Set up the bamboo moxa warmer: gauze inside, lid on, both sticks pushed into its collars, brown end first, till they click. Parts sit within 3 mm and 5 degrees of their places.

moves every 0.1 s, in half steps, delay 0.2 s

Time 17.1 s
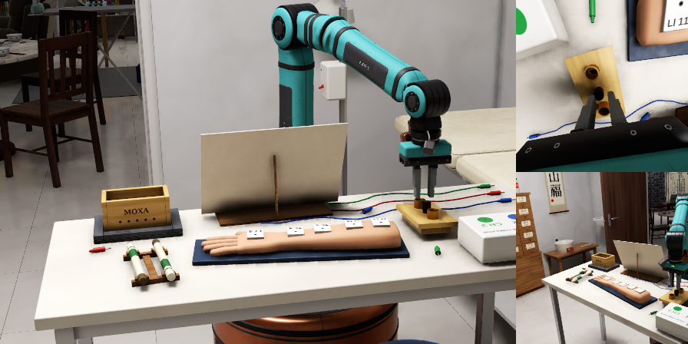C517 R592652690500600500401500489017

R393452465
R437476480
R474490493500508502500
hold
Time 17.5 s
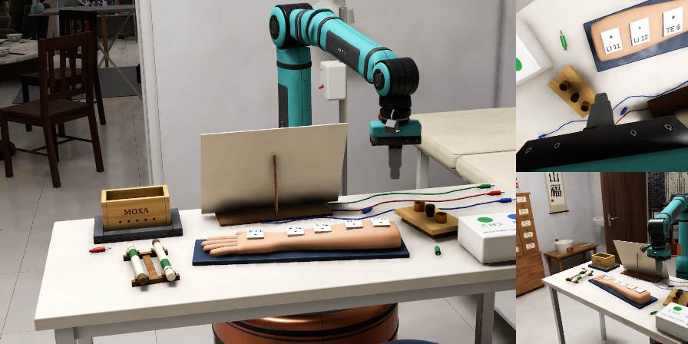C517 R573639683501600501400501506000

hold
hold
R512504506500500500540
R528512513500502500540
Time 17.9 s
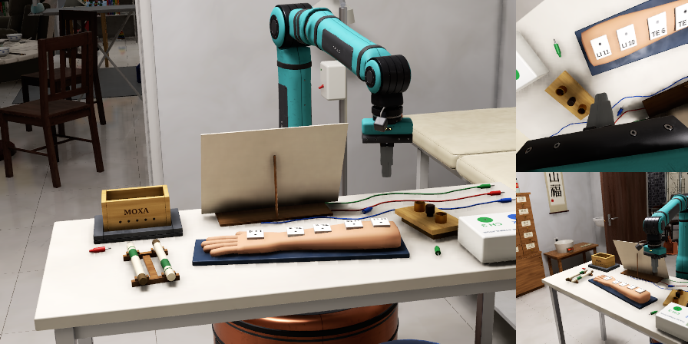C517 R570638682500600501400500509000

R557526522500508500539
R581538528498514500500
R605550537498518500500
R617556541498520500500
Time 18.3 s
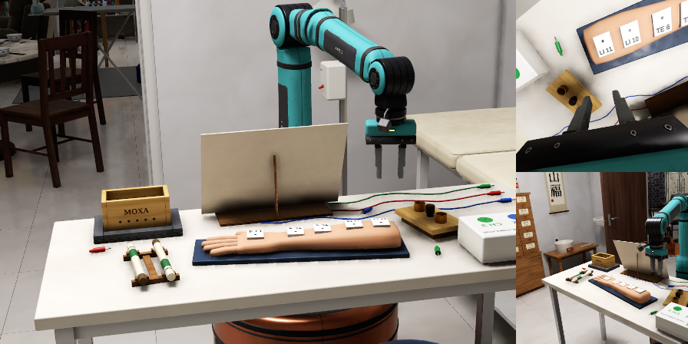C517 R573640683500600501400500510045

R611558539500516500500
R593554532
R561546524500506498500
R536538515
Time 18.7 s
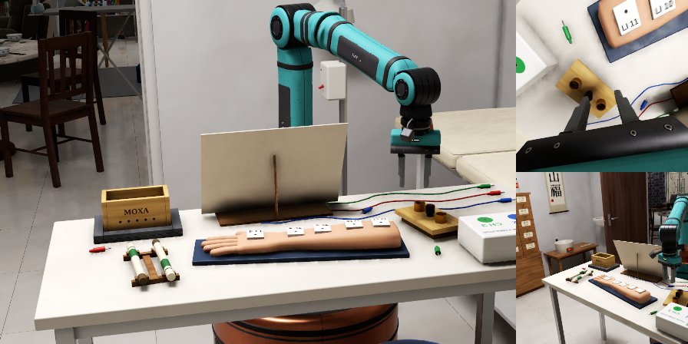C517 R589648688499600500402499519044

R516524508
R506512504
hold
hold
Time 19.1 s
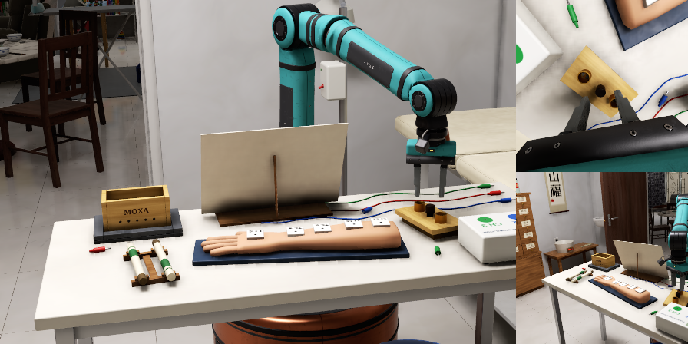C517 R597655691500600500402500522044

hold
R498510502
R500524502
R500540502
R500550502
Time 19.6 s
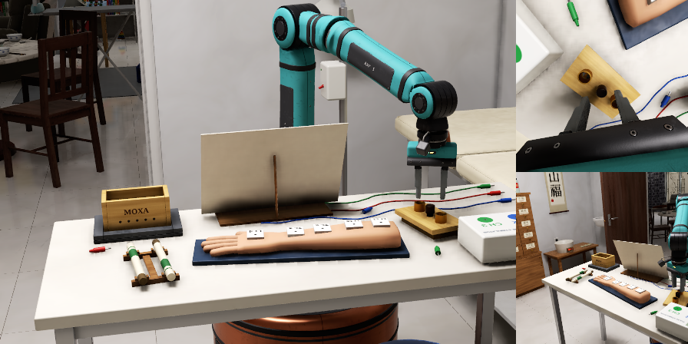C517 R597656691500600500402500522044

R498548502
R498540502
hold
hold
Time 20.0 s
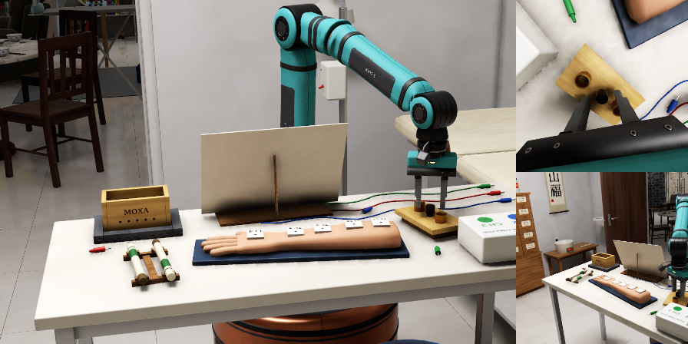C517 R598663691500600500402500522044

R500502502
R500500502500500500460
R500498500500500500460
R498498500500500500465
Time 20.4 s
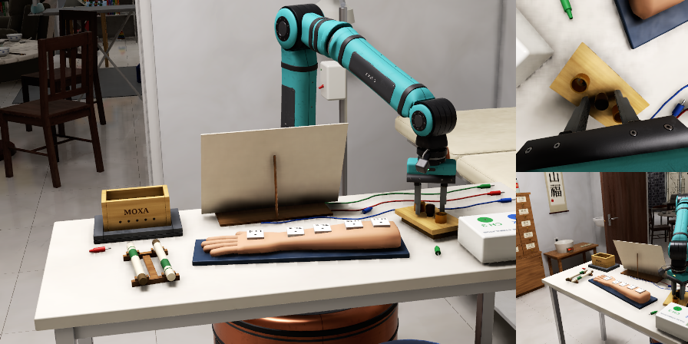C517 R597666691500600500402500522044

hold
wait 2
R500478502
R496456502
R476420497
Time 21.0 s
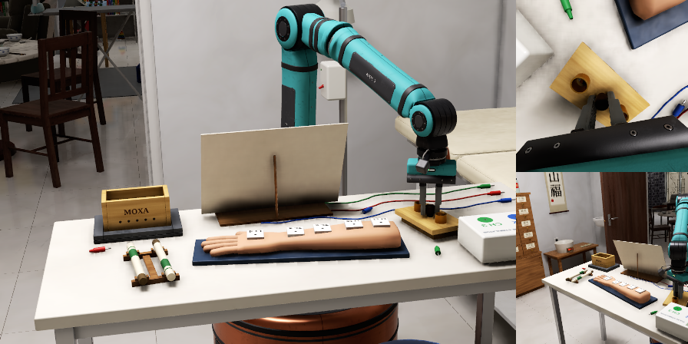C517 R597666691500600500402500522021

R448392493
R412374484
R383370477
R361376474
